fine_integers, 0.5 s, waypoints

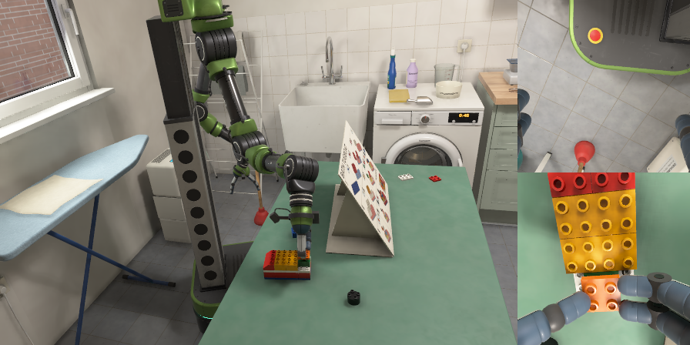R 253 -798 942, -2 -5 -100, 23 97 -5, 21, tips 0 -19 129, 12 19 131, -12 19 131. L 104 219 614, 4 0 -100, -100 0 -4, 126, tips 0 75 145, 12 -74 147, -12 -74 147. Base. Camera 131 -1641 1627, 3 90 -44, 99 -9 -11
25334,-79800,94202,-3661,-31091,844,2111,0,-1911,12883,1152,1916,13053,-1151,1904,13056,10368,21907,61389,-22000,22088,-457,12610,0,7516,14544,1151,-7404,14656,-1152,-7404,14656,0,0,0

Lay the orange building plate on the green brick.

25292,-79708,93597,-3669,-31115,764,642,0,-1495,12704,1151,1613,12943,-1152,1575,12936,10364,21891,61396,-22009,22095,-460,12610,0,7519,14542,1151,-7410,14652,-1152,-7410,14652,-9,-4,0
